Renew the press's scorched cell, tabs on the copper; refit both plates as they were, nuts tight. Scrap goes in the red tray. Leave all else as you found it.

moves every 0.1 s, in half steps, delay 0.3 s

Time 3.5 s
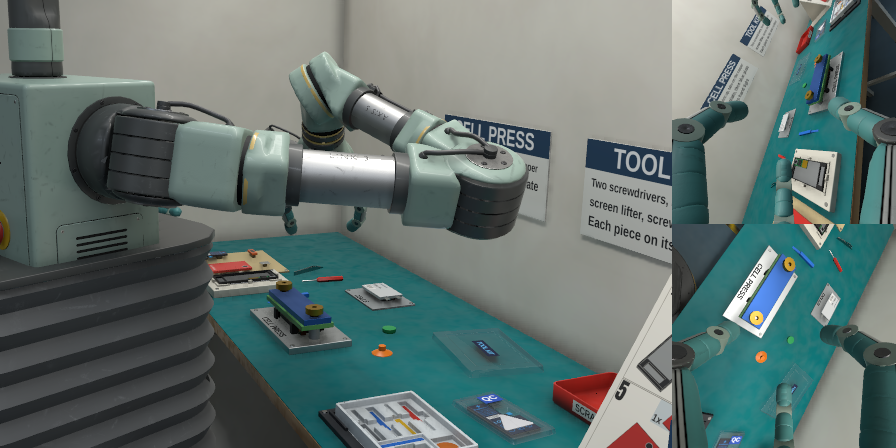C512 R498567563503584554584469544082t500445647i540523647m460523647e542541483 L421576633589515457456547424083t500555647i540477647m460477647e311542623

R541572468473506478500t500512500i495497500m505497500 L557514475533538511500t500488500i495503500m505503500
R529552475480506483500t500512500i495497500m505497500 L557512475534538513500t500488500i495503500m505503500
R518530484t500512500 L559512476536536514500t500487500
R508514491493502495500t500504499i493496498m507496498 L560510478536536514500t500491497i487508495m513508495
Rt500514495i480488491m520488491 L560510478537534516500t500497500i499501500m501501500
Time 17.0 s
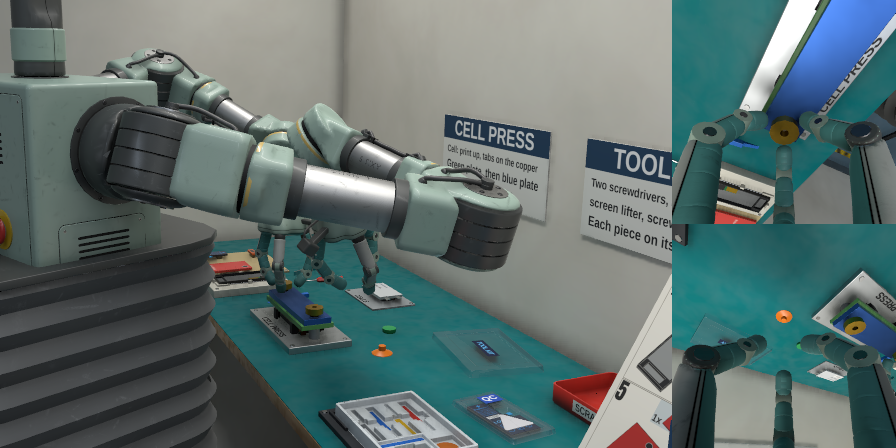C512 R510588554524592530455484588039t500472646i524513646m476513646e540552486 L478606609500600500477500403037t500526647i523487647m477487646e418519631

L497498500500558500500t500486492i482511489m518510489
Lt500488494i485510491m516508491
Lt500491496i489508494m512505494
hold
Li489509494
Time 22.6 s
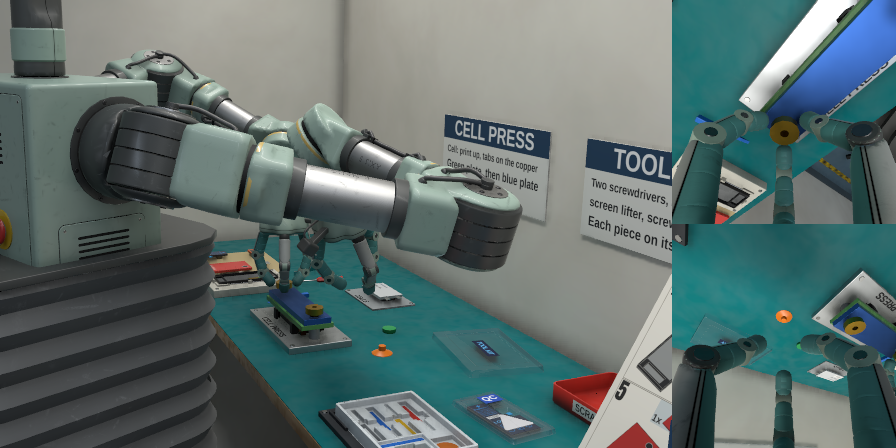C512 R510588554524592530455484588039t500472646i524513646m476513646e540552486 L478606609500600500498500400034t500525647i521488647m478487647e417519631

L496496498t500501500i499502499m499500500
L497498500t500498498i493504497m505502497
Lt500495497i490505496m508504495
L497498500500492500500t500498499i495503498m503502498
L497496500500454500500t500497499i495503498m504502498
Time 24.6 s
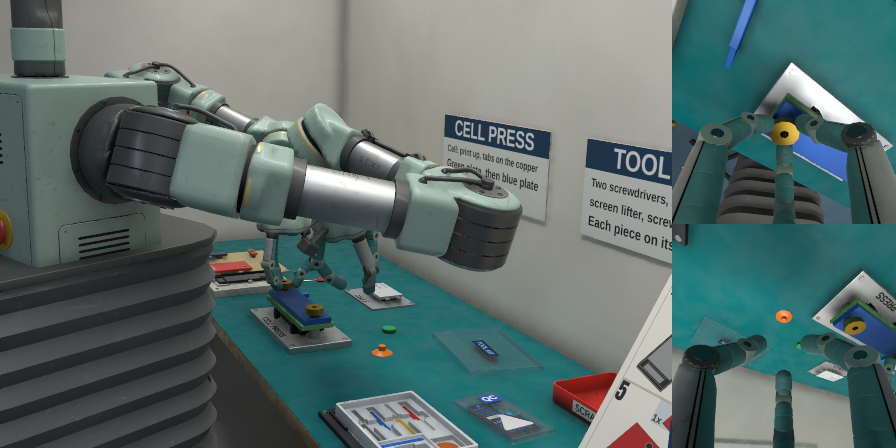C512 R510588554524592530455484588039t500472646i524513646m476513646e540552486 L478606609500600500599500510024t500521646i517490646m483491646e415525633

L497496500500350500500i493503497m506504497
L497496500500348500500
L497496500500348500500i492503496
L497496500500350500500i493503497
L497496500500350500500
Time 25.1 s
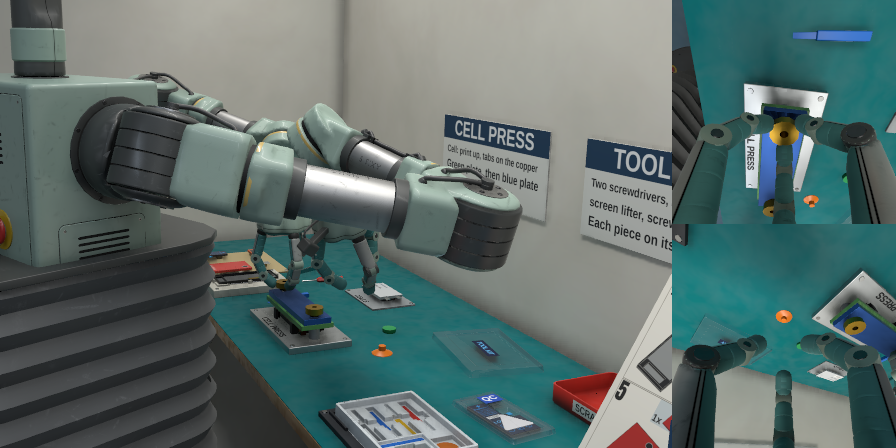C512 R510588554524592530455484588039t500472646i524513646m476513646e540552486 L478606609500600500541500591025t500521646i517490646m482490646e414530634

L497498500500358500500t500497499i494502497m505504497
L497498500500400500500t500499500i498501499m502501499
L497498500500458500500t500501500i501500500m499500500
L496498501500532500500t500502500i502499500m498499500
L497498500500590500500t500503500i502498500m497499500
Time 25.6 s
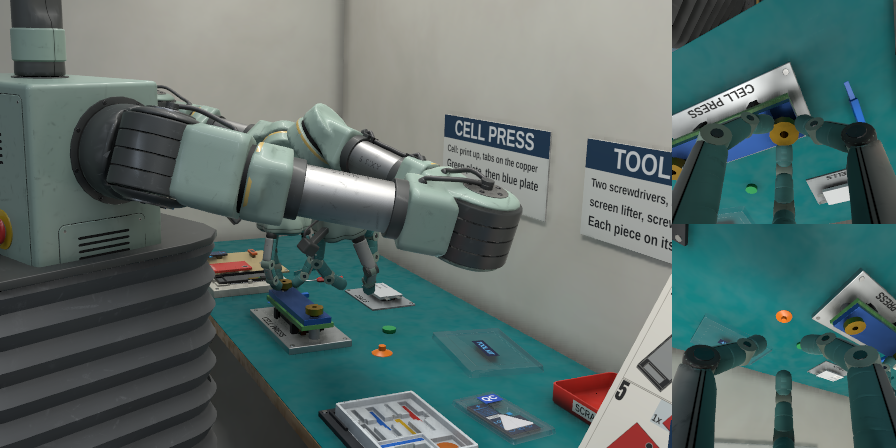C512 R510588554524592530455484588039t500472646i524513646m476513646e540552486 L478606609500600500442500582025t500521645i517490646m482490646e413536635

L497498500502626499500
L496498498500642500500t500501500
L496498498500646500500i502499500m499499500
L497498500500648500500t500501500i502499500m498499500
L497498500500648500500t500502501m498499501
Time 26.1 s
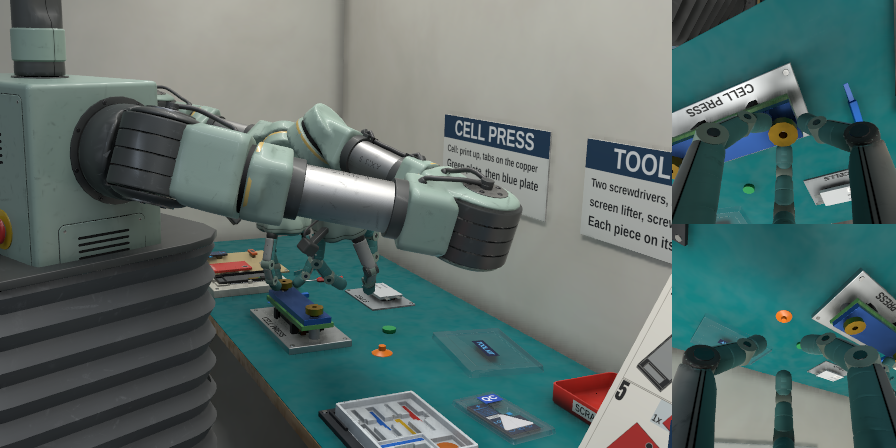C512 R510588554524592530455484588039t500472646i524513646m476513646e540552486 L478606609500600500457500590031t500524646i520489646m480489646e414535635

L497498500500648500500
L499496498500648500500i501499501
L497496500500650500500
L497498500500650500500
L497498500499650498500
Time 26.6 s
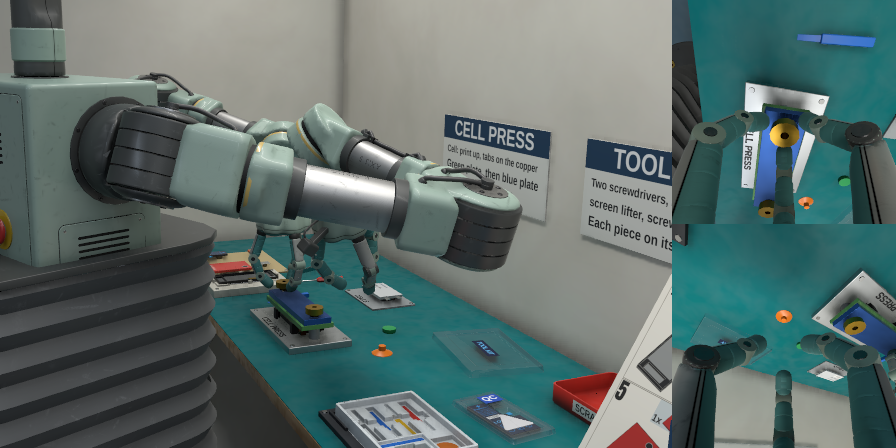C512 R510588554524592530455484588039t500472646i524513646m476513646e540552486 L478606609500600500555500584035t500526646i522487646m477487647e415529634

L497498500500648500500
L497496500502648499500
L497496500502648499500
L496498498500650500500
L499498498500650500500
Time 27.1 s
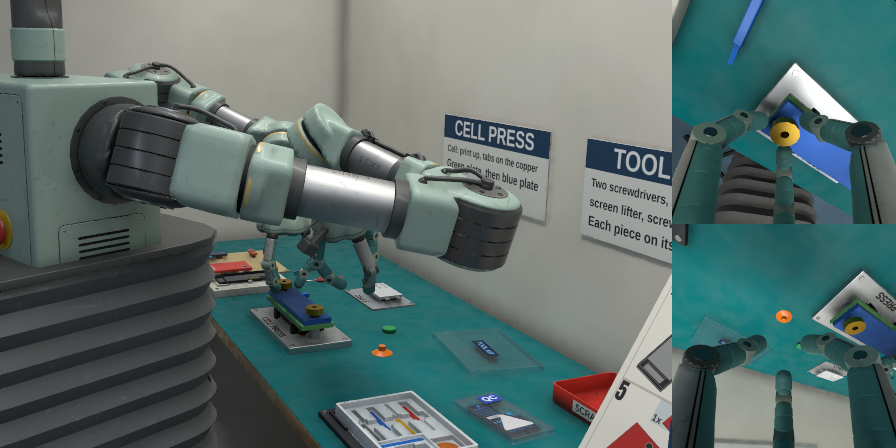C512 R510588554524592530455484588039t500472646i524513646m476513646e540552486 L478606609500600500600500496037t500526647i523487647m477487647e416524633

L497498500500648500500
L497496500500648500500
L497496500500648500500
L497498500500650500500
L497498500500650500500t500496500i496503500m504502500
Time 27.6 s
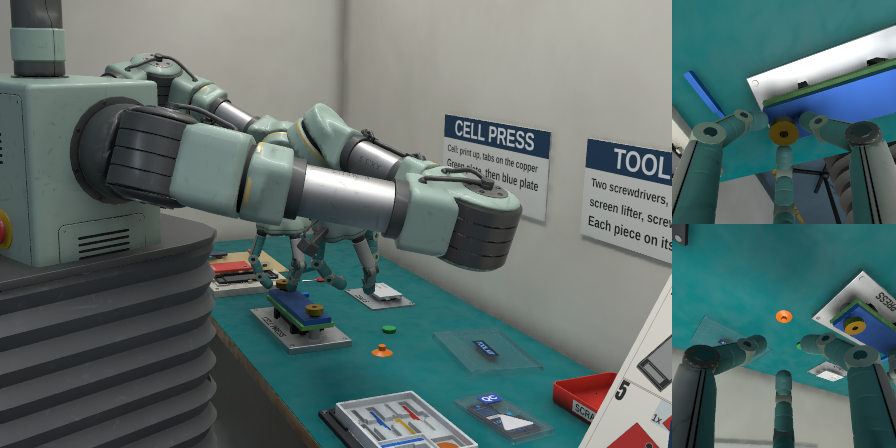C512 R510588554524592530455484588039t500472646i524513646m476513646e540552486 L478606609500600500547500412037t500526647i523487647m477487647e417520632

L497498500500650500500t500491500i493504500m507504500
L497496500500642500500t500496499i494503498m505503498
L497498500500602500500t500498500i497502500m503501500
L497498500500558500500t500499500i498502499m501500500
Lt500494498i494505497m506503498
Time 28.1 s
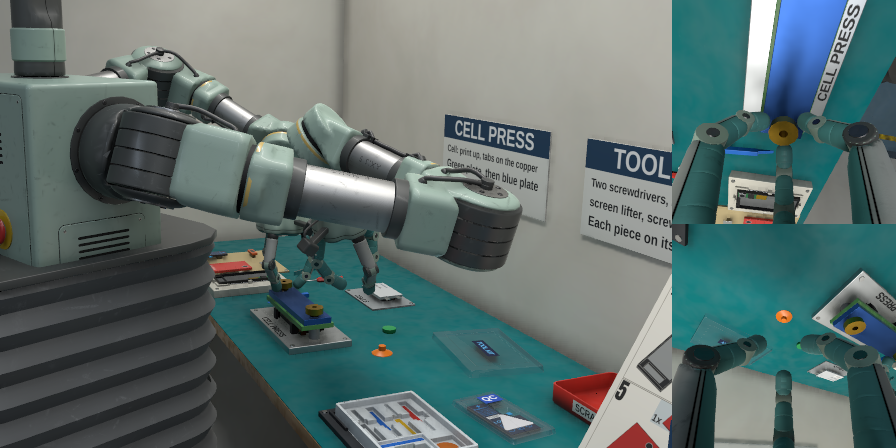C512 R510588554524592530455484588039t500472646i524513646m476513646e540552486 L478606609500600500448500414030t500522647i520488647m480489647e418517631

Lt500490496i489507495m511506495
Lt500492497i491506496m509505496
hold
L497496500500474500500i492506496
L497496500500430500500
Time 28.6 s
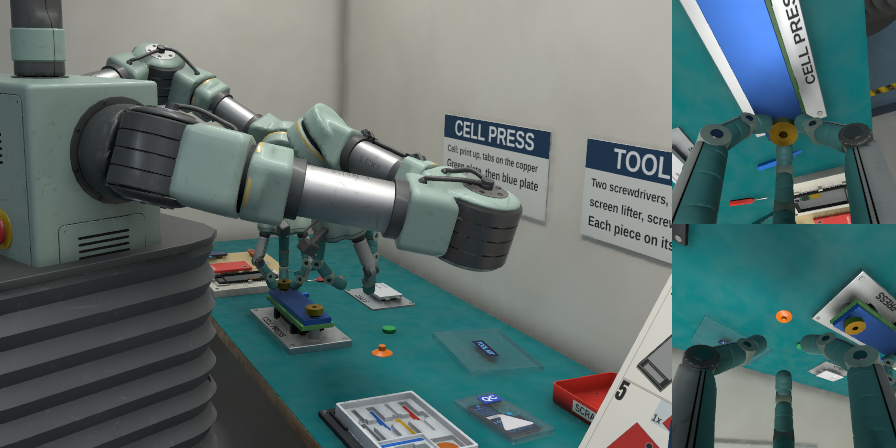C512 R510588554524592530455484588039t500472646i524513646m476513646e540552486 L478606609500600500416500446025t500520646i517489647m483490646e418516630

L497496500500390500500
L497496500500364500500
L497496500500354500500
L497496500500350500500
L497496500502350499500
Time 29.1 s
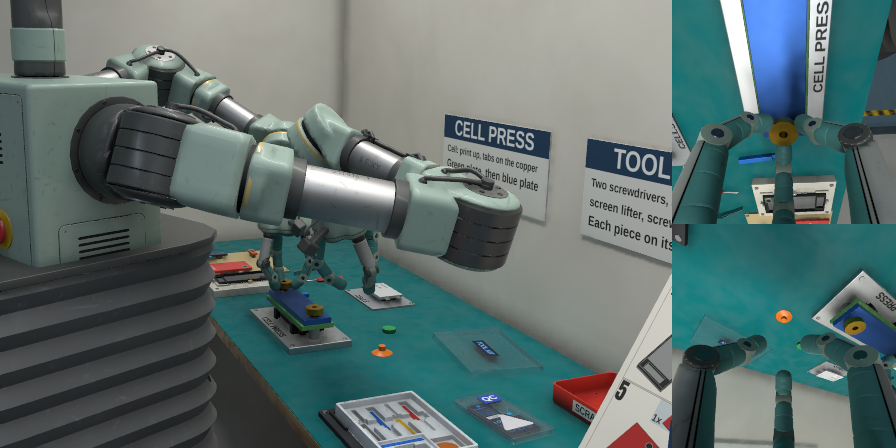C512 R510588554524592530455484588039t500472646i524513646m476513646e540552486 L478606609500600500443500418024t500520647i518490647m483490646e418517631

L497498500502350499500i490503496m507506496
L497496500500350500500t500491496m507507496
L496496501499350498500
L496496501500348500500
L496496501500348500500
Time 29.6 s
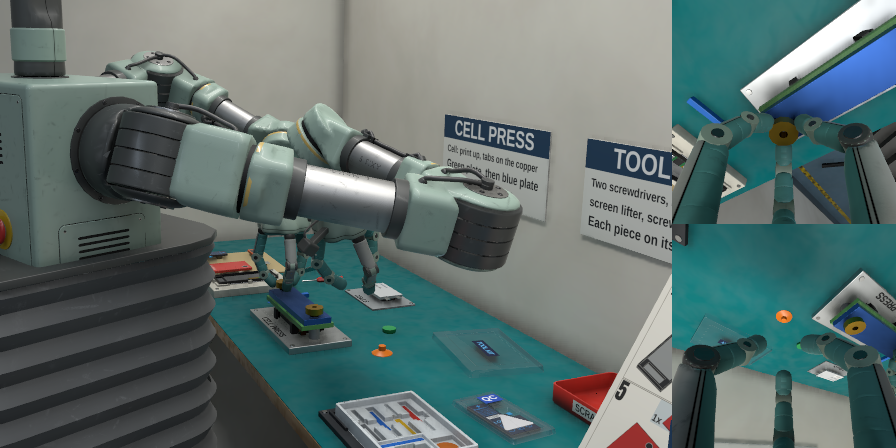C512 R510588554524592530455484588039t500472646i524513646m476513646e540552486 L478606609500600500541500409024t500520647i518490647m483490646e417520632

L496496501500348500500t500490496i490505495m509506495
L496496501500350500500i489506495m511507495
L494496500500350500500t500489495i488506494m511507494
L496496498500350500500i489506495
L496496498500348500500
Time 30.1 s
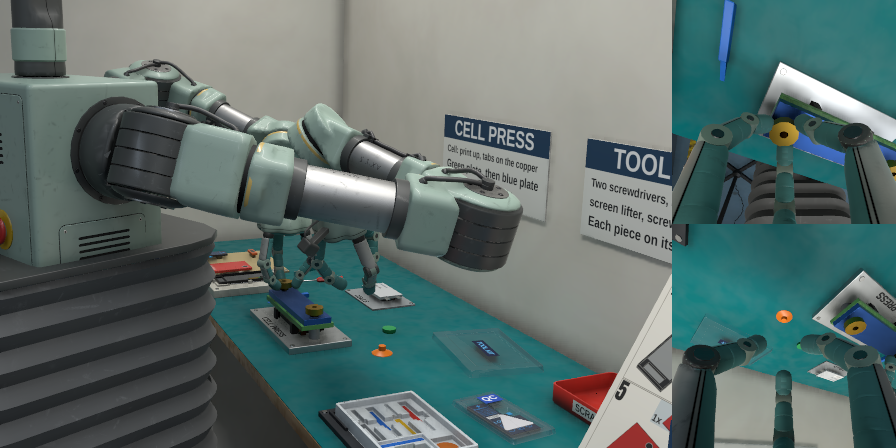C512 R510588554524592530455484588039t500472646i524513646m476513646e540552486 L479606609500600500599500490024t500520647i517490646m482491646e416523633

L497496500500348500500
L496496498500348500500
L496496498500350500500
L496496498500350500500
L497496500499350498500t500492497i492503497m508506496
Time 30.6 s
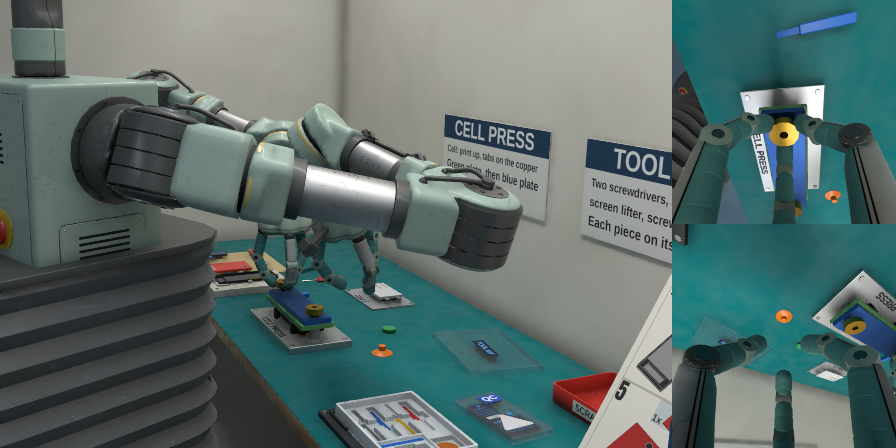C512 R510588554524592530455484588039t500472646i524513646m476513646e540552486 L479606609500600500559500581024t500520646i517490646m483491646e415528634

L497496500499350498500t500491496i491504496m509507495
L497496500499350498500t500492497i492504497m508506496
L497498500500376500500t500496498i496502498m504503498
L497498500500426500500t500499500i500501500m501500500
L497498500500496500500t500502500i501500500m499499500
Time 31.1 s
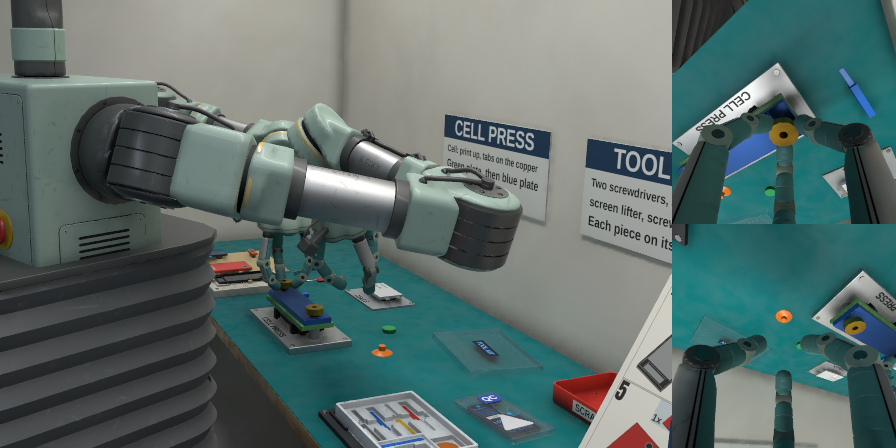C512 R510588554524592530455484588039t500472646i524513646m476513646e540552486 L478606609501600500460500592024t500520646i517489647m482491646e413534635

L497498500500564500500t500503500i502499500m497499500
L497498500500610500500t500504500i503498500m496499500
L497498500500634500500t500504500i504498500m496498500
L497498500500644500500
L497498500500648500500m499498500
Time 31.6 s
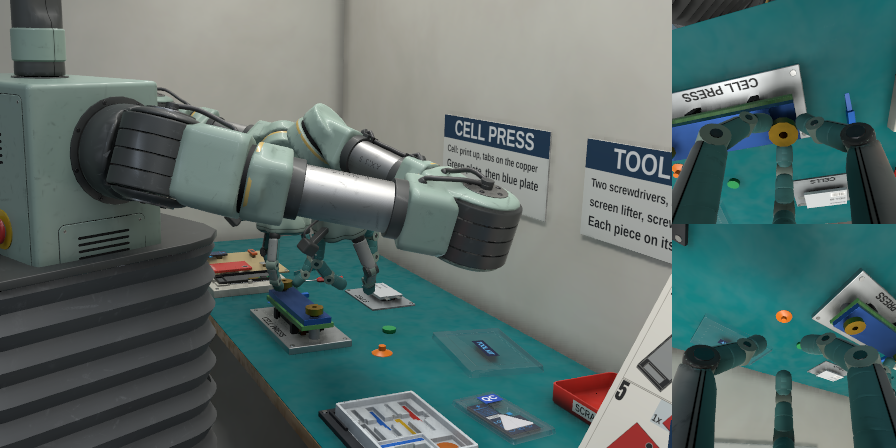C512 R510588554524592530455484588039t500472646i524513646m476513646e540552486 L478606609500600500441500581029t500523647i519489647m480489647e413537635

L496498498502648499500
L497496500502648499500
L496498498502648499500
L497496500500650500500
L499498498500650500500
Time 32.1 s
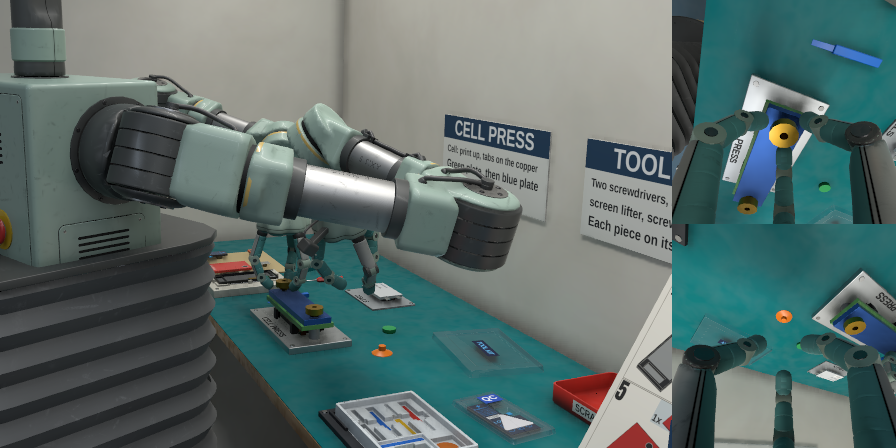C512 R510588554524592530455484588039t500472646i524513646m476513646e540552486 L478606609500600500536500593036t500526647i523487647m477487647e414531634

L497496500500650500500
L497498500500648500500
L497496500502648499500
L497498500502648499500
L497498500500650500500
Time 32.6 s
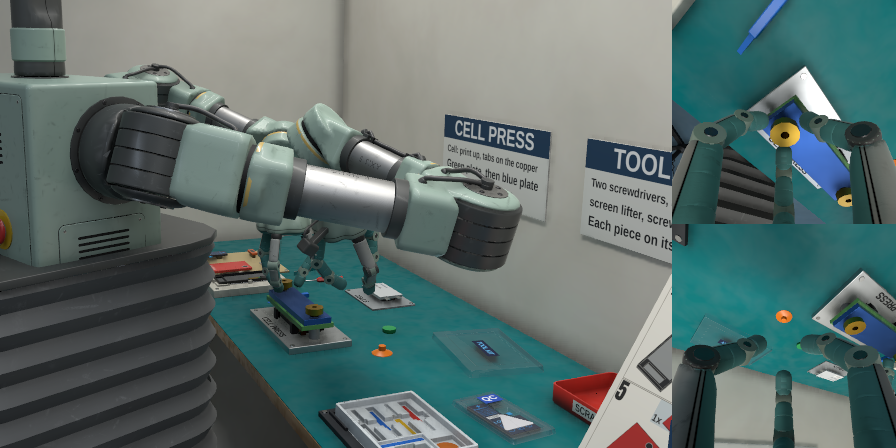C512 R510588554524592530455484588039t500472646i524513646m476513646e540552486 L478606609500600500599500516036t500526647i523487647m477487647e415525633

L497498500500650500500
L497496500500648500500
L497498500502648499500
L497496500502648499500
L497498500500648500500t500491500i495503500m507504500
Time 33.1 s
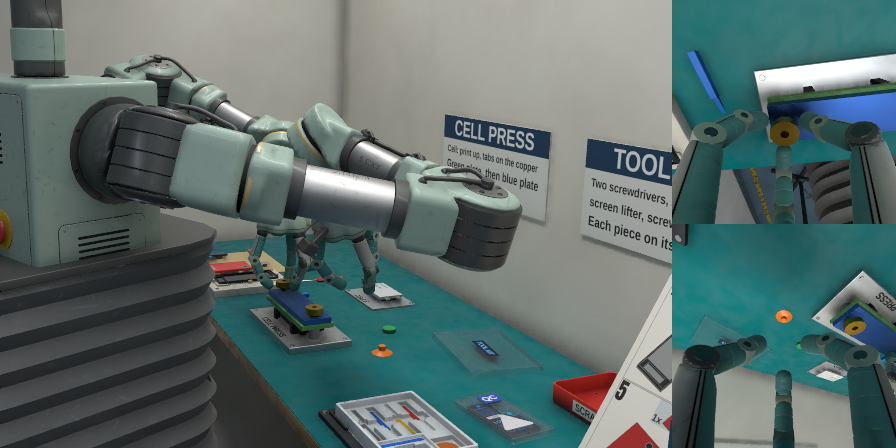C512 R510588554524592530455484588039t500472646i524513646m476513646e540552486 L478606609500600500564500424036t500526647i523487647m477487647e416521632

L497498500500650500500t500489500m509505500
L497498500500624500500t500495500i495503500m505503500
L497498500502580499500t500501500i495503500
Lt500495497i495503497m505502497
L497498500500514500500t500490496i491506495m511505495
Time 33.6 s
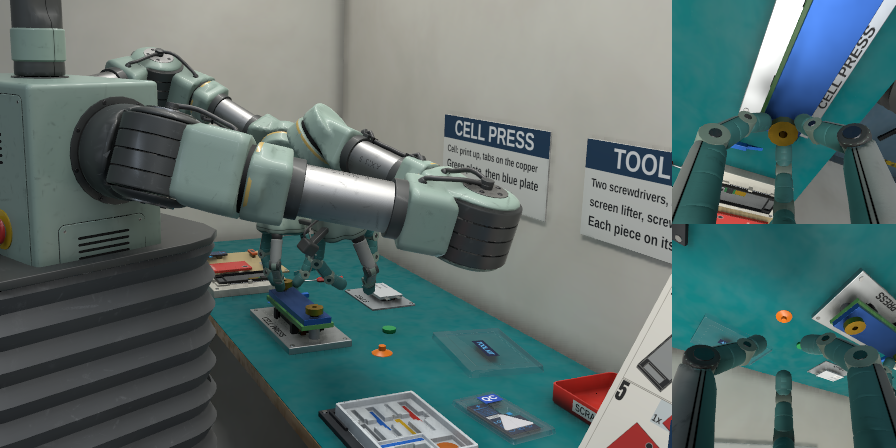C512 R510588554524592530455484588039t500472646i524513646m476513646e540552486 L478606609500600500468500405026t500520647i519489647m482490647e417518631

hold
hold
Li492507496m510504496
L499496498500492500500
L499496498500454500500
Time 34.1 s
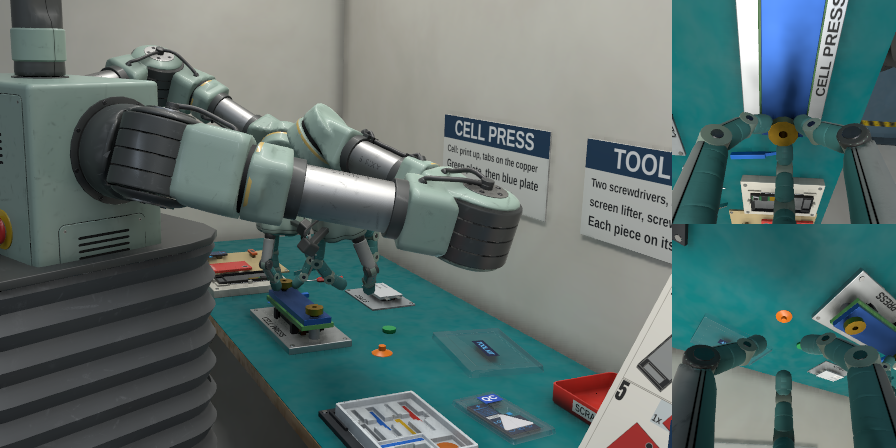C512 R510588554524592530455484588039t500472646i524513646m476513646e540552486 L478606609500600500445500416024t500519647i518489647m483491647e417517631

L499496498500410500500
L499496498500374500500
L499496498500358500500t500491496i490506495m510506495
L498496501500352500500m509506495
L498496501500350500500t500490496i489506495m510507495
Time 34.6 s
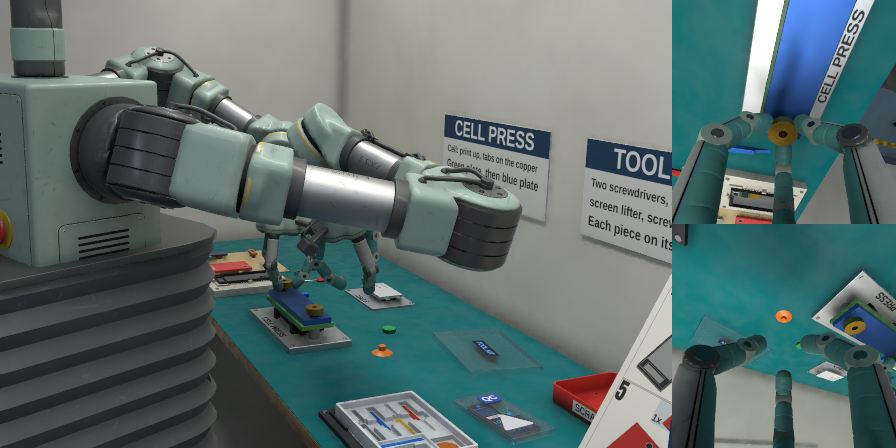C512 R510588554525592530455484588039t500472646i524513646m476513646e540552486 L478606609500600500471500404024t500519647i519490647m484490647e417518631

L498496501499350498500t500489496i487507494m511507494
L498496501502348499500m512507494
L498496501502348499500
L497496503500348500500t500489495
L497496503500350500500
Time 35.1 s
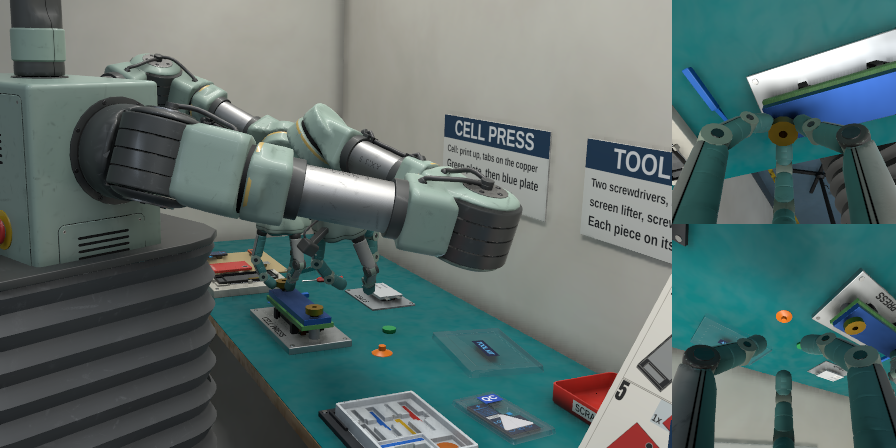C512 R510588554524592530455483588039t500472646i524513646m476513646e540552486 L478606609500600499567500426024t500519647i518490647m483491646e417521632

L497496503500350500500
L495496504500348500500
L494496502500348500500
L494496502500348500500e495518504
L494496502500348500500
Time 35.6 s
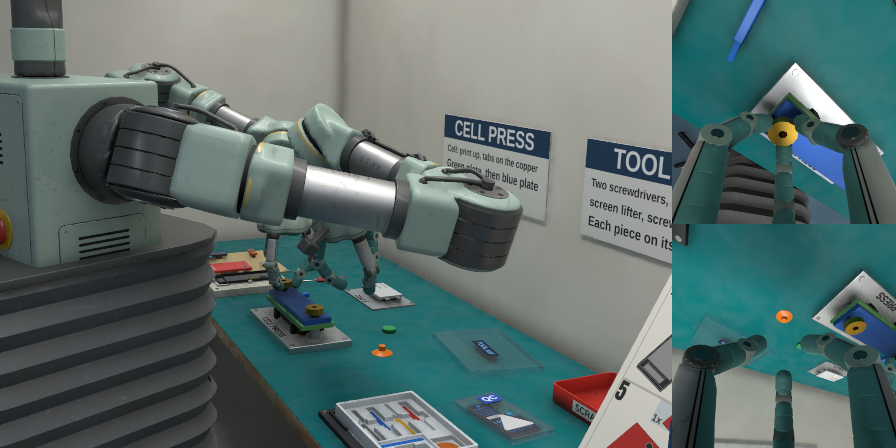C512 R510588554524592530455483588039t500472646i524513646m476513646e540552486 L479606609500600500598500520023t500519647i518490647m483490646e416525633

L493496501500348500500
L493496501500350500500
L493496501498350501500
L493496501498350501500
L494496500498348501500
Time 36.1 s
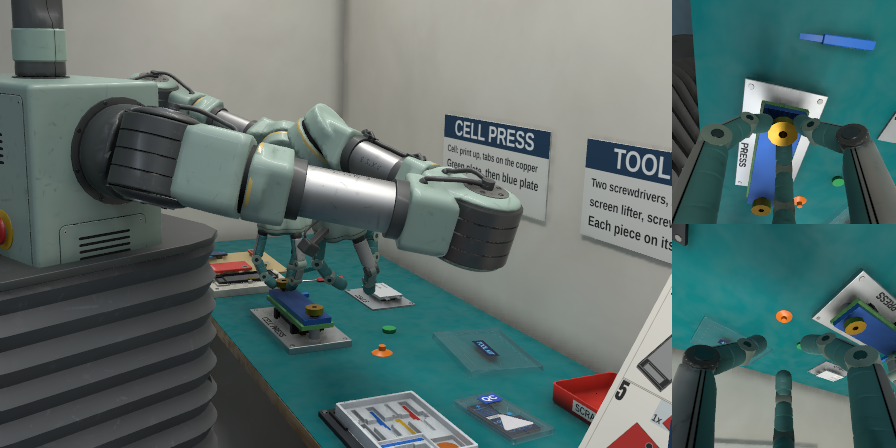C512 R510588554524592530455484588039t500472646i524513646m476513646e540552486 L479606609501600500531500595023t500519647i518490647m483490647e415529634

L493496498500356500500t500492496i491507495m510505495
L493496498500400500500t500497499i497502499m503502499
L495498497500458500500t500501500i501500500m499500500
L495498497500530500500t500502500i502499500m498499500
L495498497500584500500t500503500i503498500m497499500
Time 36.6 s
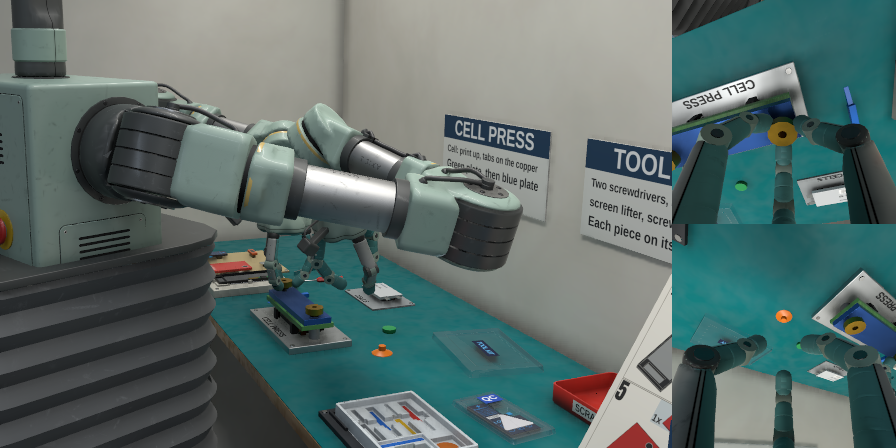C512 R510588554524592530455484588039t500472646i524513646m476513646e540552486 L479606610500600500435500576024t500519647i518490647m483490647e414535635

L496498498500620500500t500504500i504498500m497498500
L497498500500634500500t500506500m496497500
L497498500500638500500m497498500
L497496500500640500500
L497496500500640500500
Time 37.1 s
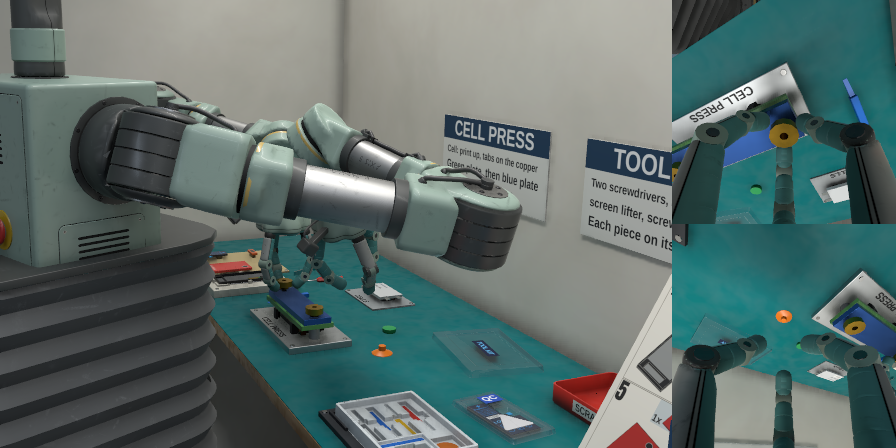C512 R510588554525592530455484588039t500472646i524513646m476513646e540552486 L478606609500600500464500593033t500523647i522487647m479488647e413534635

L497496500500640500500
L497498500502640499500
L497498500502640499500
L497498500502640499500
L497498500500640500500
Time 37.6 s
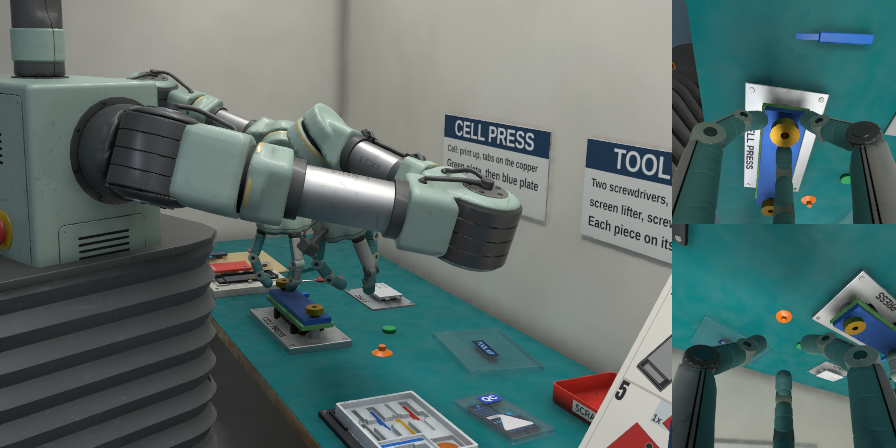C512 R510588554524592530455484588039t500472646i524513646m476513646e540552486 L478606609500600500556500583038t500527647i523487647m477487647e415528634

L497496500500642500500
L497496500500642500500
L497498500500642500500
L497498500502640499500
L499498498502640499500
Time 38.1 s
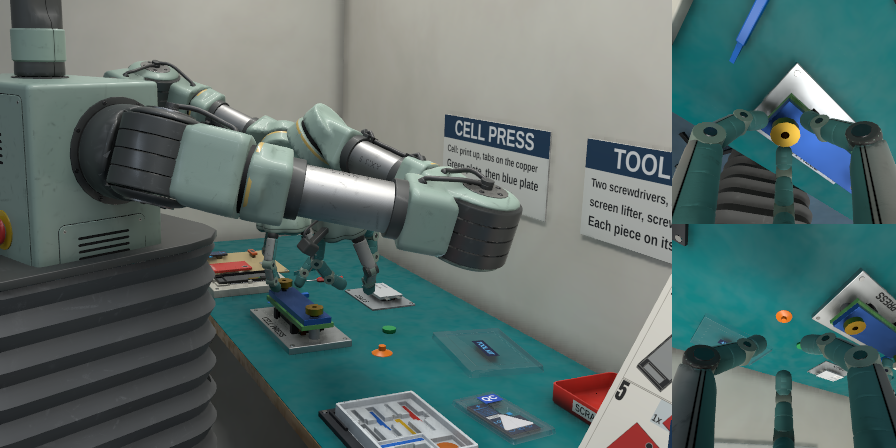C512 R510588554524592530455484588039t500472646i524513646m476513646e540552486 L478606609500600500600500499038t500527647i523487647m477487647e416524633

L497498500500640500500
L497496500500640500500
L497496500500640500500t500495500i495503500m505503500
L497498500500640500500t500488500m510506500
L496498498500634500500t500492500i494503500m506503500
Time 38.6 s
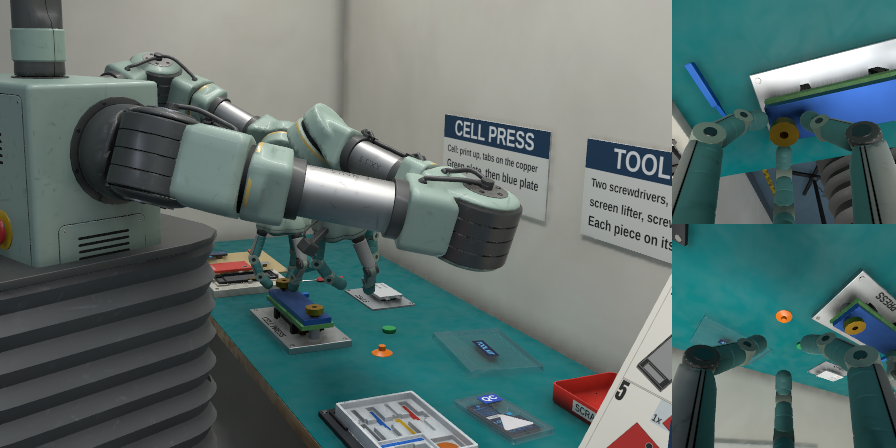C512 R510588554524592530455484588039t500472646i524513646m476513646e540552486 L478606609500600500555500417038t500527647i523487647m477487647e417520632

L497498500500598500500t500494499i494503499m506503499
Li497502498m505502498
Lt500493497i493505496m509505496
Lt500491496i490507495m512506494
hold
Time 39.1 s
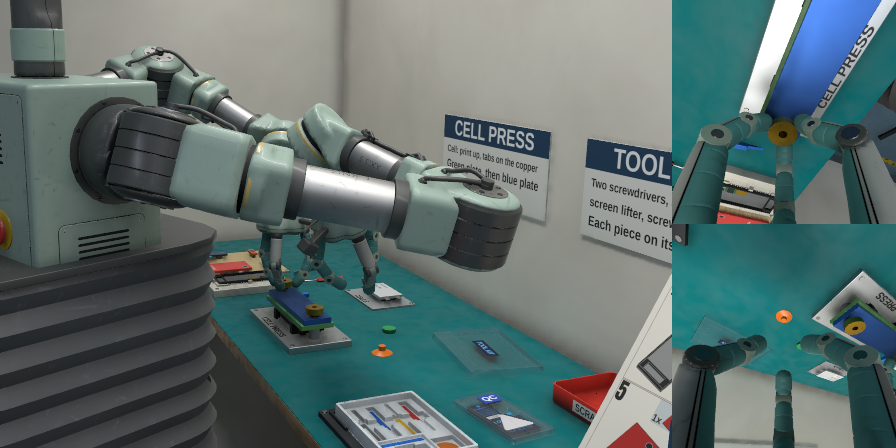C512 R510588554524592530455483588039t500472646i524513646m476513646e540552486 L478606609500600500473500404026t500520647i518489648m482490648e417518631

Li491506496
L497496500502478499500
L497496500502436499500
L497496500500396500500
L497496500500372500500
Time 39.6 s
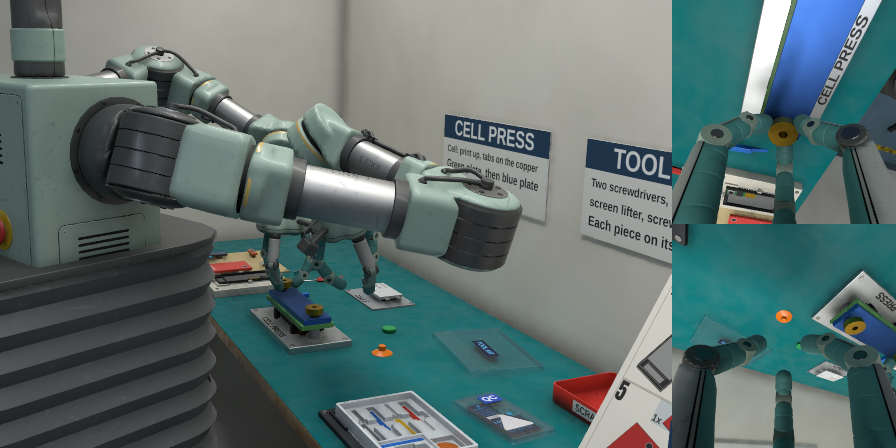C512 R510588554524592530455484588039t500472646i524513646m476513646e540552486 L478606609500600500468500405024t500519647i518489647m483491647e418518631

L498496501500362500500
L498496501500360500500
L498496501500358500500t500490495i488506494m512507494
L498496501500358500500t500489495i487506494m513508494
L497496503502358499500t500488495i486507493m514508493
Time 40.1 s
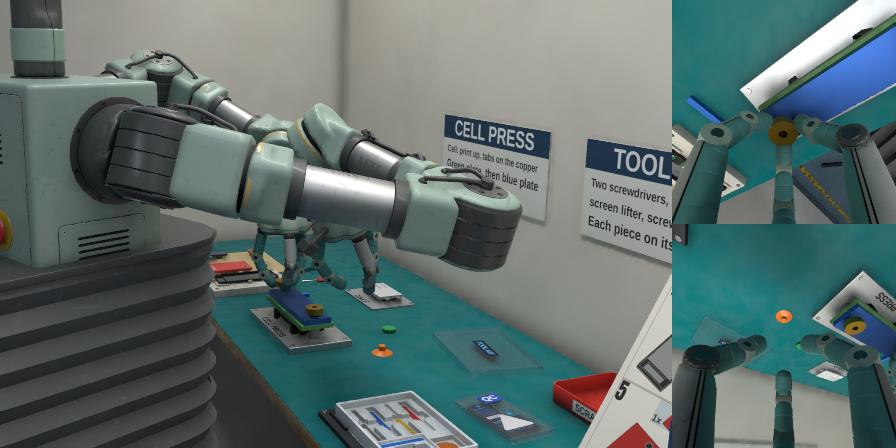C512 R510588554524592530455484588039t500472646i524513646m476513646e540552486 L478606609500600500540500408024t500519647i519490647m483490647e417519631

L497494503502358499500
L497494503500358500500
L497494503500358500500i487507494
L494494502500358500500
L494494502500358500500
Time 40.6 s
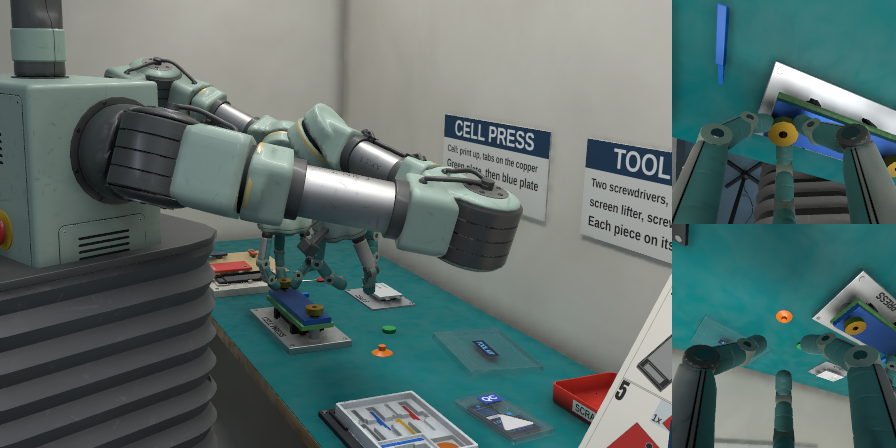C512 R510588554524592530455483588039t500472646i524513646m476513646e540552486 L479606609500600500598500482023t500519647i518490647m483491647e416522633

L494494502500358500500
L494494502500358500500
L493494501500358500500
L493494501500358500500
L494496500500358500500
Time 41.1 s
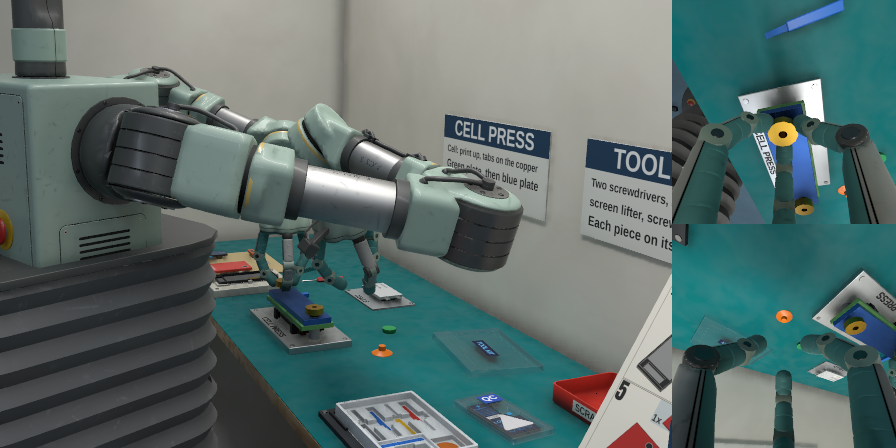C512 R510588554524592530455484588039t500472646i524513646m476513646e540552486 L479606609500600500569500572023t500519647i518490647m483491647e415527634

L494498500500358500500
L496498498498358501500
L496500498498360501500
L497498500500360500500e500526500
L497498500500360500500
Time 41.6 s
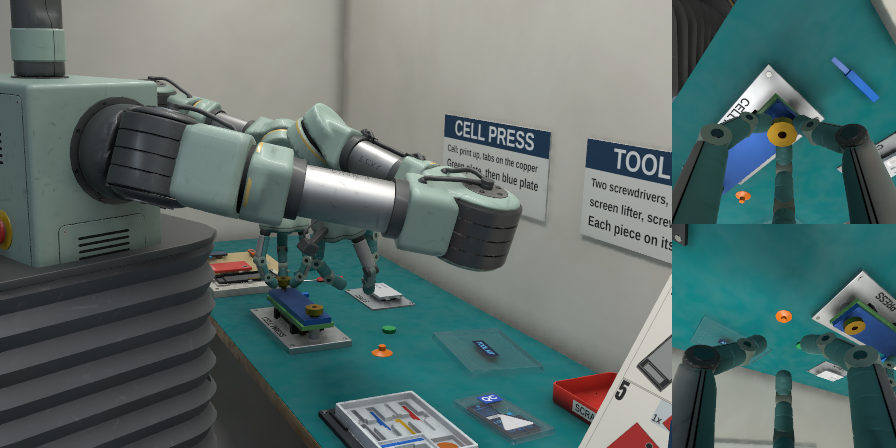C512 R510588554525592530455484588039t500472646i524513646m476513646e540552486 L478605609500600500478500598023t500518647i518489647m484490647e414532635

L497492500500382500500
L497482500500424500500
L497472500500462500500
L497468500t500491496i488506494m511507494
L497472500t500492497i490505496m509506496
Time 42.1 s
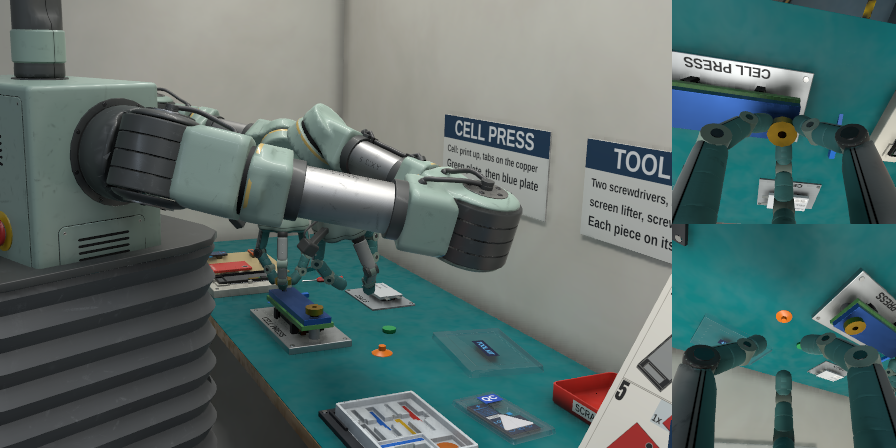C512 R510588554524592530455484588039t500472646i524513646m476513646e540552486 L478605609500600500409500542023t500518647i519490647m484490647e413537635

L497480500
Li489506495
Lm510507495
Lt500491496i487507494m512507494
Lt500490495i486508493m513508493
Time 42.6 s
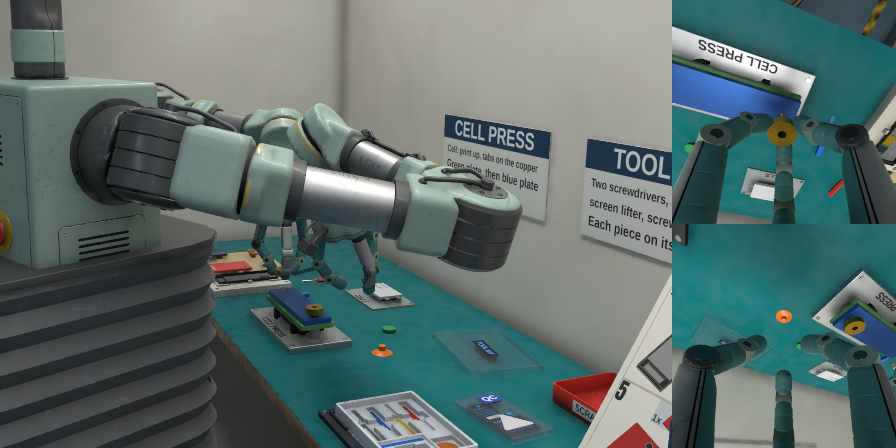C512 R510588554525592530455484588039t500472646i524513646m476513646e540552486 L478600609500600500405500532024t500518647i519489647m483490647e413535635

Lt500489495m514508493
hold
hold
L497500500
hold
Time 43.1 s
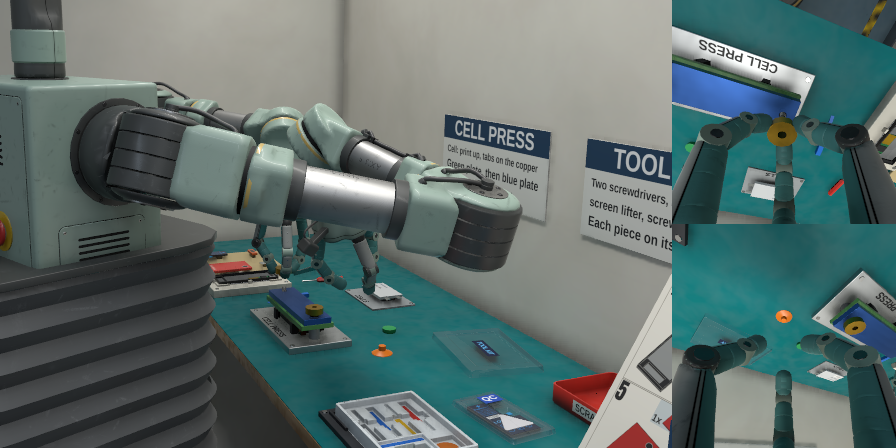C512 R510588554524592530455484588039t500472646i524513646m476513646e540552486 L478600609500600500405500532023t500518647i518489647m483491647e413534635

hold
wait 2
R489502509497504505500 L479498510499506498500
R480508522492508509500 L460498524499514498500
R467516541486514517500 L427502544502526499500
R456524556481518521500 L406510559502534499500
